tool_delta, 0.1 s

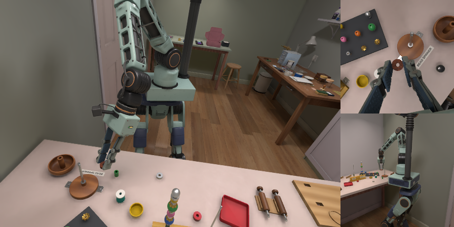R -157 470 389, -30 90 -33, -73 0 68, 25. Base. Camera 1389, 7 55 83, 99 -13 0

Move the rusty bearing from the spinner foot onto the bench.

R460475511502499495494 B500500500
